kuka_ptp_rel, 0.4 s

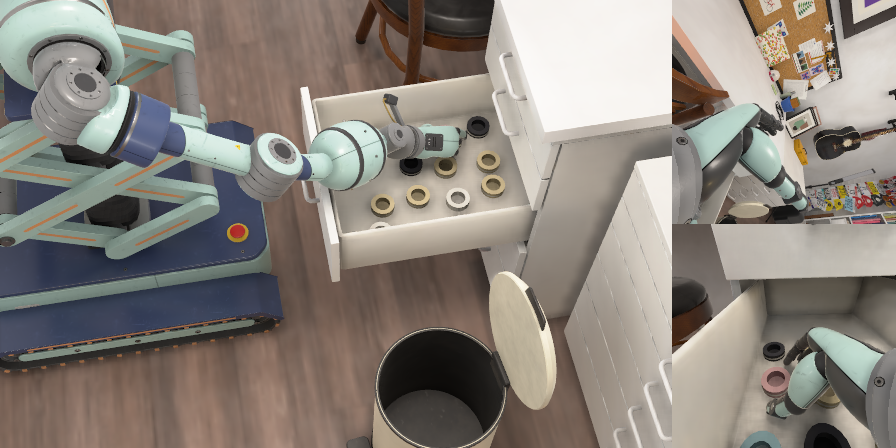R joints 57 12 -94 42 17 -15 113, 711 -51 27, 20 54 -82, 96 -28 5, 40, tips 15 9 125, 15 84 125, 6 44 75, -10 41 66. L joints 42 13 -9 128 41 -73 111, 547 67 612, 28 -95 16, -94 -23 25, 96, tips 15 12 123, 21 -106 124, 4 -106 125, -13 -107 122. Torso joints 115. Camera 302 -1241 1812, 7 49 -87, 99 -17 -1

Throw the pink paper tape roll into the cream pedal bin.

R: PTP_REL {A1 -0.47, A2 -3.73, A3 -0.48, A4 -6.27, A5 1.14, A6 2.57, A7 -0.87}
R: GRIP(40.1)
